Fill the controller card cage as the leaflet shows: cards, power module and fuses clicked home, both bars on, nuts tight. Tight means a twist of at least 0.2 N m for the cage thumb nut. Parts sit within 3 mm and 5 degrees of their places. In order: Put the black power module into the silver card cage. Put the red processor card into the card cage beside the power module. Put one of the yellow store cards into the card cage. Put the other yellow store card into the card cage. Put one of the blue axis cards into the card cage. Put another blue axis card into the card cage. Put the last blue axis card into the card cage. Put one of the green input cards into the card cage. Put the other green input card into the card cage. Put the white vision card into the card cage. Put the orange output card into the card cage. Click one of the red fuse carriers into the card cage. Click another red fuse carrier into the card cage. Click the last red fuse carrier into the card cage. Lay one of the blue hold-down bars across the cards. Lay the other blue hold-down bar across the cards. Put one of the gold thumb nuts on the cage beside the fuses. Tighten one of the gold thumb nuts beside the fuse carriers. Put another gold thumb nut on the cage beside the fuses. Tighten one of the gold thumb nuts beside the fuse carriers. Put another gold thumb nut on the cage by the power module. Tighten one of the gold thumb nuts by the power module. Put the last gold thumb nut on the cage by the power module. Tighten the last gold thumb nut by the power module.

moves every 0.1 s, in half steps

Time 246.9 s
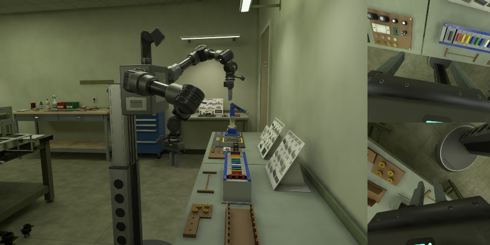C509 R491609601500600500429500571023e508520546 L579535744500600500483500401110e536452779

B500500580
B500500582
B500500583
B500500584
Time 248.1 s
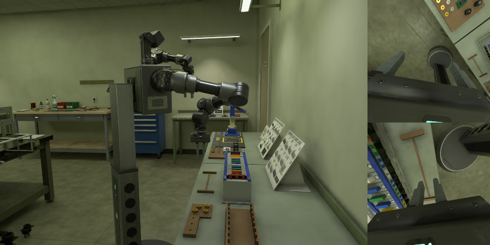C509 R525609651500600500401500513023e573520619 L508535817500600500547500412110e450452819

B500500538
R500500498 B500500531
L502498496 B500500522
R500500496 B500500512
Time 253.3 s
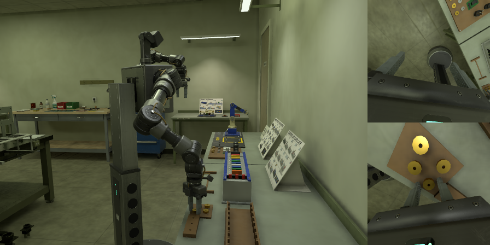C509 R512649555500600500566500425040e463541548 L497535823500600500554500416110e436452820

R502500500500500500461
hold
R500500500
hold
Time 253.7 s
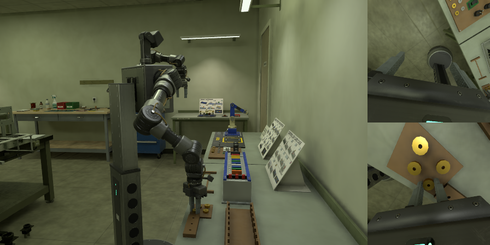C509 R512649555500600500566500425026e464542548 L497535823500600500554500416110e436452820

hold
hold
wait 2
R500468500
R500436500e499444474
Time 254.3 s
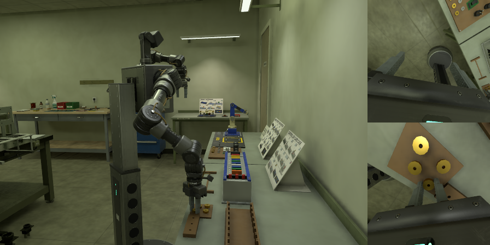C509 R512647555500600500566500425026e463540548 L497535823500600500554500416110e436452820

R500406500e506410462
R500394502
R502386504
R510386506e521392471
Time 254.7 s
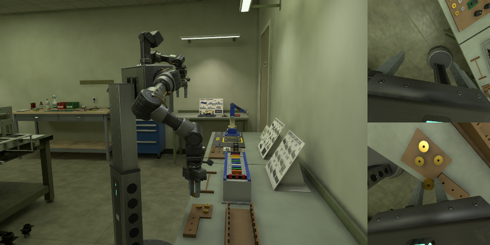C509 R513627555500600500566500425026e464522541 L497535823500600500554500416110e436452820

R533400514500496500500e549404474
R561422525500490500500e573436478
R588450536502486500500e597470485
R602476541502486502500e616494490
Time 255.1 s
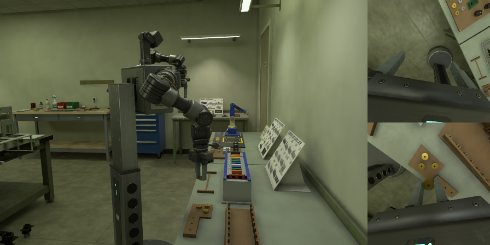C509 R523611559500600500570500429026e477508537 L496535823500600500554500416110e436453820

R608494545500486502500e626508498
R610498545500484500500e629508508
R608498545500484498500e623506516
R606498545500484498500e617502522
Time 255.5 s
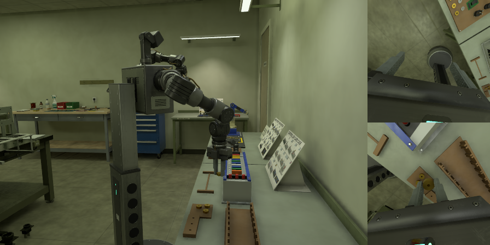C509 R544610568500600500577501437026e502509538 L497535822500600500554500416110e436453820

R606498545500484498500
R608498543500486500500e624476538
R606500543500486500500e626468548
R602500543500486500500
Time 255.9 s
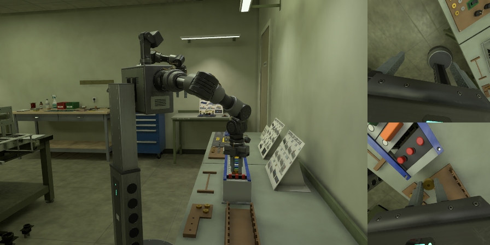C509 R566610577500600500583500445026e526506545 L497535822500600500554500416110e436453820

R586500538500486500500
R567498529500490498500
R537498514
R514498505
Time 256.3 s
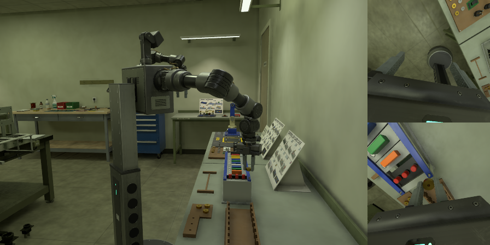C509 R580610583500600500587500451026e539505553 L497535823500600500554500416110e436453820

hold
hold
hold
R500518500
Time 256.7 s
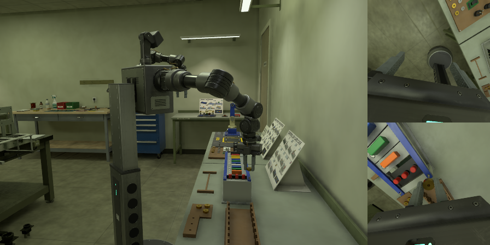C509 R580610583500600500587500451026e540505553 L497535822500600500554500416110e436453820

R500534500
R500538498
R500528500
R498520500500498500500
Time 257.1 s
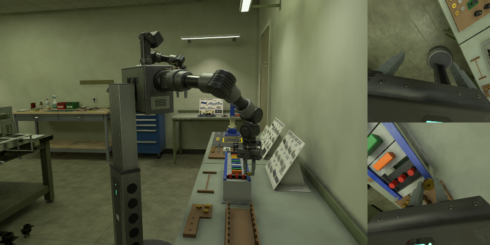C509 R580616583500600500587500451026e543505555 L497535823500600500554500416110e436453820

R500514500
R500508500500500500500
R500504500
hold
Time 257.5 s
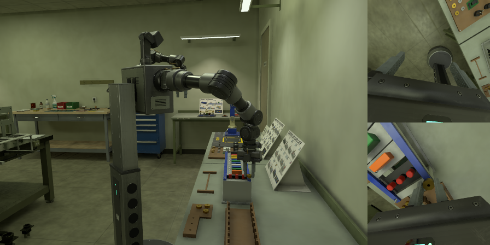C509 R580618583500600500587500451026e544506556 L497535823500600500554500416110e436453820

hold
hold
R498506500500502500500
R498510500500510500500
R500510500500546500500
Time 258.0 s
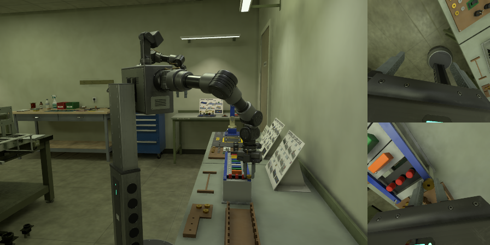C509 R580619583500600500586500449026e545506557 L497535823500600500554500416110e436453820

R498504500500584500500
R498504500500608500500
R498504500500614500500
R500504500500616500500
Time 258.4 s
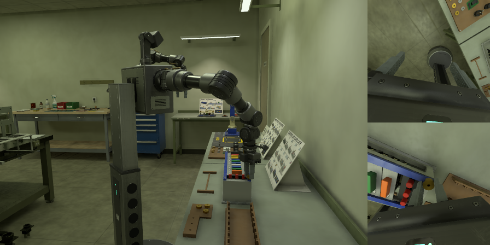C509 R580619583500600500538500407026e545506557 L497535823500600500554500416110e436453820

R500504500500620500500
R500504500500620500500
R500504500500618500500
R500504500500618500500
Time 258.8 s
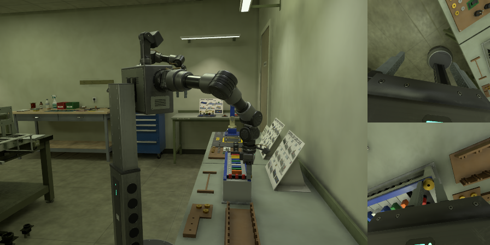C509 R580619583500600500459500409026e545506557 L497535823500600500554500416110e436453820

R500504500500618500500
R500504500500618500500
R500504500500618500500
R500504498500618500500
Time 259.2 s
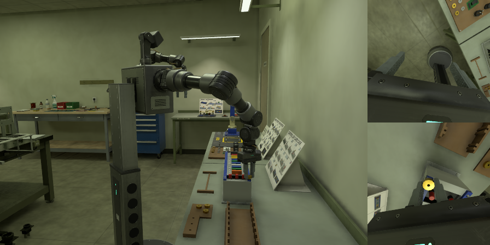C509 R580619583500600500406500466026e545507557 L497535823500600500554500416110e436453820

R500504498502618500500
R500504498500618500500
R500504498500618500500
R500504498500618500500
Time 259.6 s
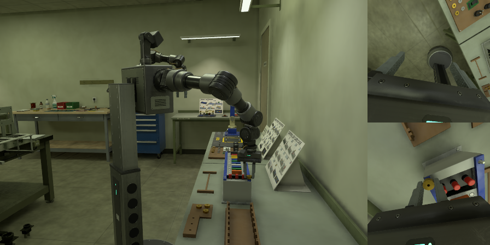C509 R580619583500600500410500543026e545507557 L497535823500600500554500416110e436453820

R500504498500618500500
R500504498500618500500
R498504498500618500500
R498504498500618500500
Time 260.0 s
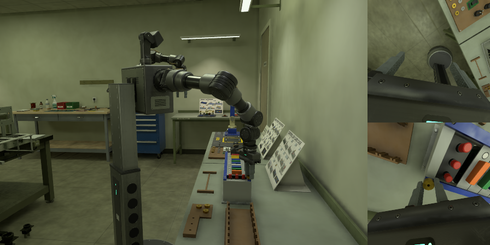C509 R580620583500600500468500595026e545507557 L497535823500600500554500416110e436453820

R498504498500620500500
R498504498500618500500
R498504498500610500500e504498502
R498504498500574500500
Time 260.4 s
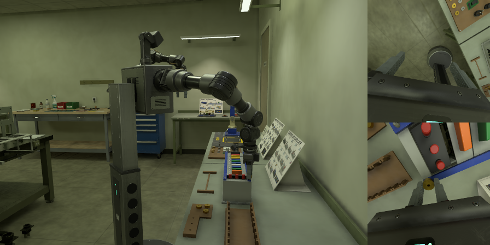C509 R580620583500600500545500589026e545507557 L497535823500600500554500416110e436453820

R498504498500532500500
hold
hold
R498502498500500500510
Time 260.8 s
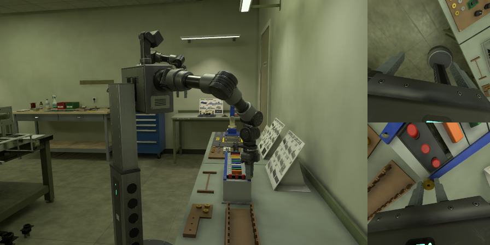C509 R580620583500600500557500582026e545507557 L497535823500600500554500416110e436452820

R500500498500492500508
R500500498500454500500
R500498500500412500500
R498498500500386500500
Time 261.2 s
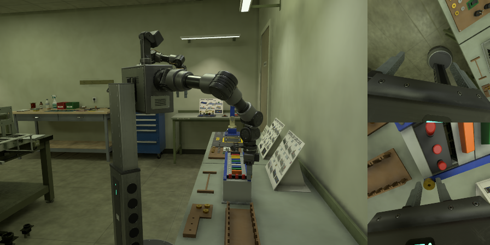C509 R580620582500600500522500598034e545507557 L497535822500600500554500416110e436452820

R500498502500380500500
R500500500500380500500
R500500500500380500500
R500500500500380500500
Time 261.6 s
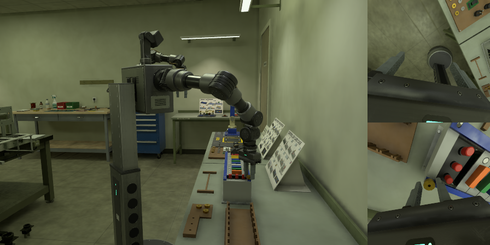C509 R580620582500600500444500583034e544507557 L497535823500600500554500416110e436452820

R500500500500380500500
R500500500500380500500
R500500500500380500500
R500500500500378500500
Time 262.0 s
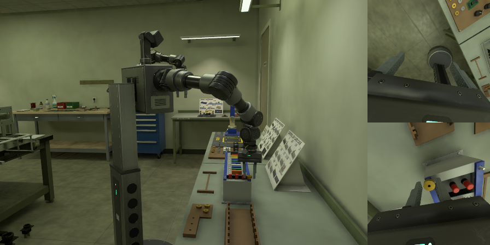C509 R580620583500600500401500515034e544507557 L497535823500600500554500416110e436452820

R500500500500380500500
R500500500500382500500
R500500500500380500500
R498500500500380500500
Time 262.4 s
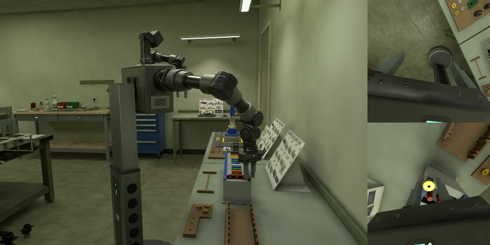C509 R580620583500600500422500437034e544507557 L497535823500600500554500416110e436452820

R498500500500380498500
R500500500500380498500
R500498500500380500500
R500498500500382500500
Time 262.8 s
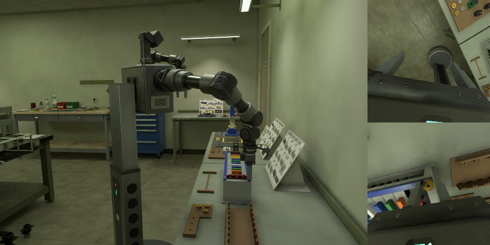C509 R580619583500600500493500400034e544507557 L497535823500600500554500416110e436452820

R500500500500380500500
R500500500500380500500
R500500500500380500500
R500500500500380500500
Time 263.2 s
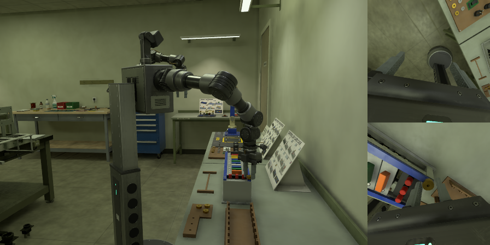C509 R580620583500600500568500427034e544507557 L497535823500600500554500416110e436452820

R500500500500382500500
R500500500500380500500
R498500500500380500500
R498500500500380500500e504496500
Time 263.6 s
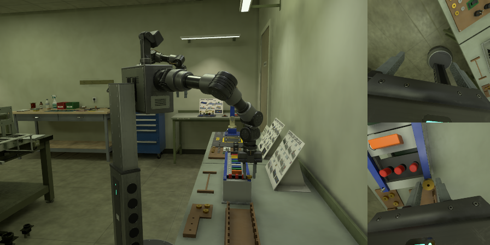C509 R580620583500600500600500500034e544507557 L497535823500600500554500416110e436452820

R500500500500388500500
R502498500500424500500
R500500500
hold
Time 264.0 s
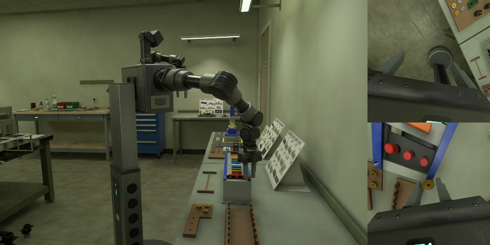C509 R580620582500600500591500542034e545507557 L497535823500600500554500416110e436452820

R500500500500500500466
hold
hold
hold
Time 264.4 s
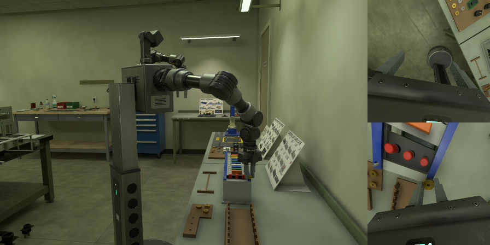C509 R580620582500600500591500542025e545507557 L497535823500600500554500416110e436452820

R500500500500508500500
R500500500500546500500
R500500500500588500500
R500500500500614500500
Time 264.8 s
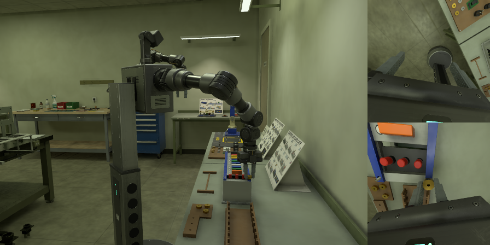C509 R580620582500600500600500505025e545507557 L497535823500600500554500416110e436452820

R500500500500620500500
R500500500500620500500
R502500500500620500500
R502500500500620500500
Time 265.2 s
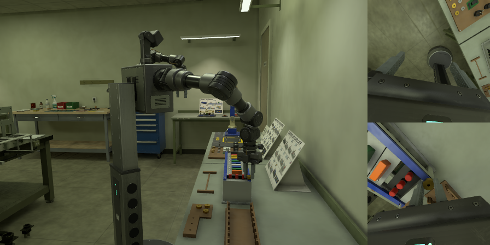C509 R580620583500600500571500430024e544507557 L497535823500600500554500416110e436452820

R502500500500620500500
R502500500500620500500
R502500498500620500500
R504500498500620500500
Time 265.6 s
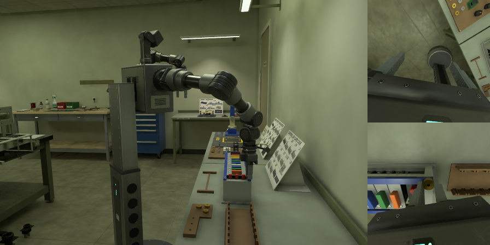C509 R580620583500600500497500400024e544507557 L497535823500600500554500416110e436452820

R504500498500620500500
R504500498500620500500
R504500498500622500500
R504500496498620500500
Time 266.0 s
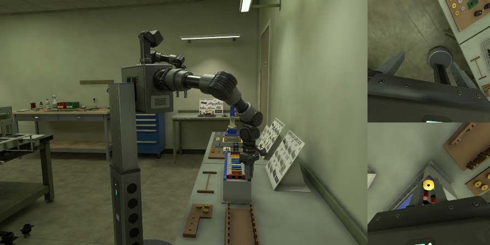C509 R580620583500600500425500434024e544507557 L497535823500600500554500416110e436452820

R502500496498622500500
R502500496500622500500
R502500496500620500500
R502500496498620500500e504500500
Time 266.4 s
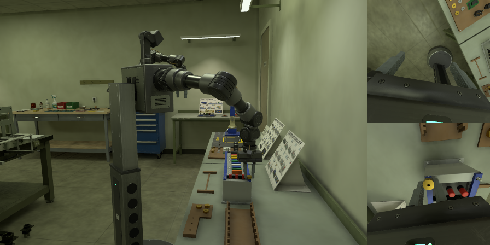C509 R580620583500600500401500511024e544507557 L497535823500600500554500416110e436452820

R500500496500620500500
R500500496500620500500
R500500496500620502500
R500500496500620502500
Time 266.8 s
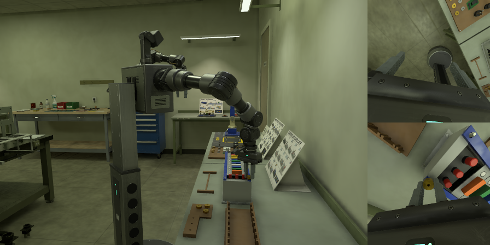C509 R580620583500600500440500580024e544507557 L497535823500600500554500416110e436452820

R498500496500620502500
R498500496500620502500
R498500496500620502500
R498500498500620500500e502498500
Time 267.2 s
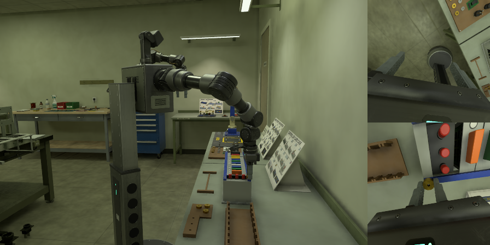C509 R580620583500600500518500598024e544507557 L497535823500600500554500416110e436452820

R498500498500612500500
R498500498500576500500
R498500498500532500500
hold
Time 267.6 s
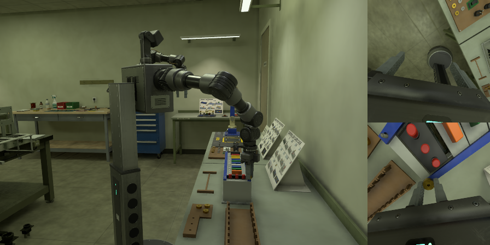C509 R580620583500600500558500581024e544507557 L497535823500600500554500416110e436452820

hold
R498500500500500500510
hold
hold
hold
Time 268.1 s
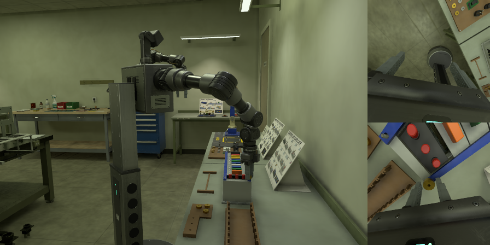C509 R580620583500600500558500581034e544507557 L497535823500600500554500416110e436452820

R500498500500492500500
R500498500500454500500
R500500500500412500500
R500500500500388500500
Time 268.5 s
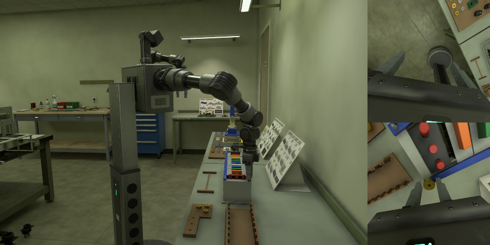C509 R580620582500600500532500595034e544507557 L497535823500600500554500416110e436452820

R500500500500380500500
R500500500500378500500
R500500500500380500500
R500500500500380500500
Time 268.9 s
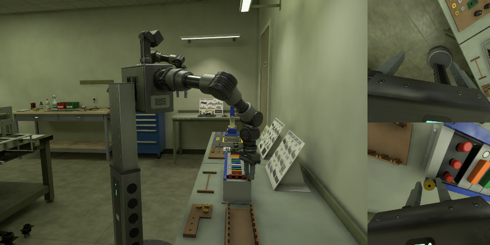C509 R580620582500600500453500588034e544507557 L497535823500600500554500416110e436452820

R500500500500380500500
R500500500500380500500
R500498500500380500500
R500498500500380500500
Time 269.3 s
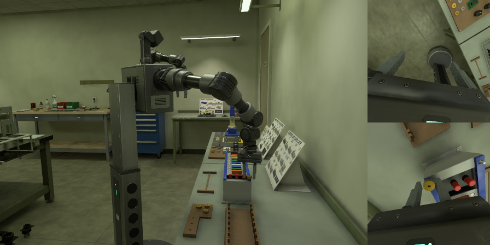C509 R580620583500600500403500526034e544507557 L497535823500600500554500416110e436452820

R500500500500380500500
R500500500500382498500
R500500500500380498500
R500500500500380500500
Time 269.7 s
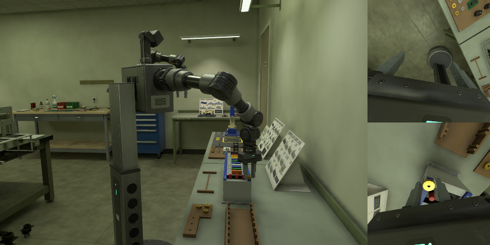C509 R580620582500600500415500447034e544507557 L497535823500600500554500416110e436452820

R500500500500380500500
R500500500500380500500
R500500500500380500500
R498500500500380500500
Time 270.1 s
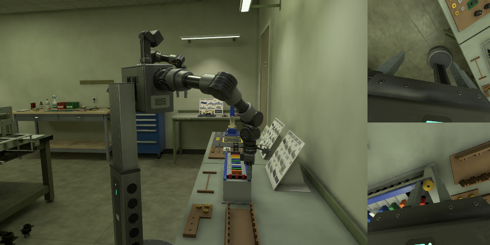C509 R580620583500600500482500402034e544507557 L497535823500600500554500416110e436452820

R498500500500380500500
R500498500500380498500
R500498500500382500500
R500500500500380500500
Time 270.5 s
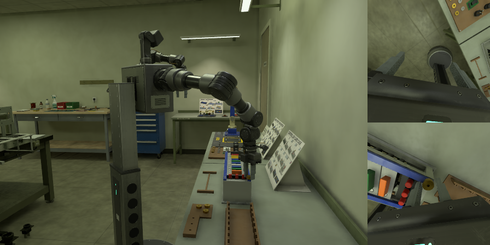C509 R580620582500600500559500420034e544507557 L497535823500600500554500416110e436452820

R500500500500380500500
R500500500502380500500
R500500500500380500500
R500500500500380500500
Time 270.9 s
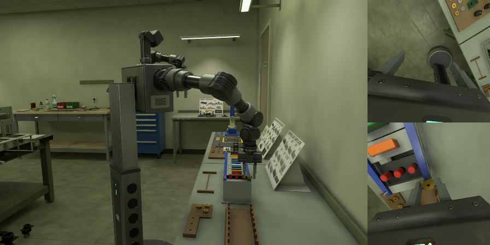C509 R580620582500600500599500489034e544507557 L497535823500600500554500416110e436452820

R500500500500386500500
R500500500500426500500
R500500500500468500500
hold
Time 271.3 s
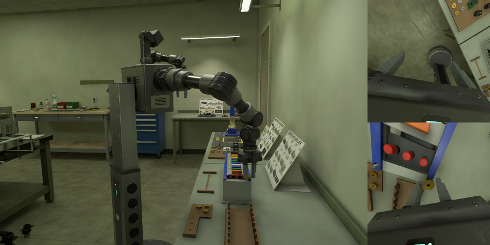C509 R580620583500600500591500542034e544508557 L497535823500600500554500416110e436452820

R498498500500500500466
hold
hold
R500500500
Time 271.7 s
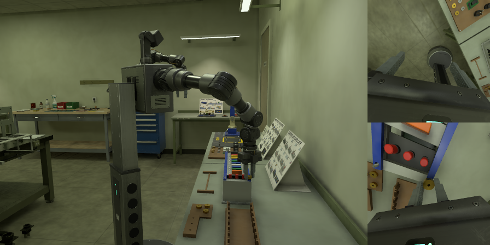C509 R580620583500600500591500542026e544507557 L497535823500600500554500416110e436452820

hold
hold
R500500500500508500500
R500500500500546500500
R500500500500588500500
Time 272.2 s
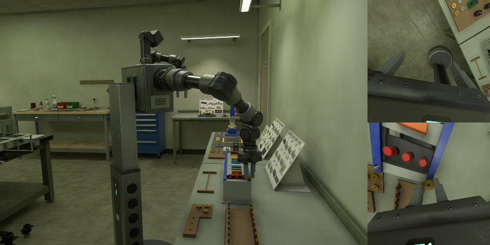C509 R580620583500600500595500531026e544507557 L497535823500600500554500416110e436452820

R500500500500614500500
R500500500500618500500
R500500500500620500500
R500500500500620500500
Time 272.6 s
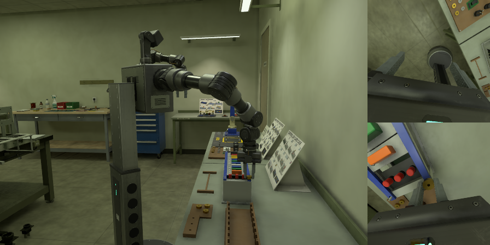C509 R580620583500600500589500455026e544508556 L497535823500600500554500416110e436452820

R502500500500622500500e504498502
R502500500500622500500
R502500498500620500500
R502500498500620500500
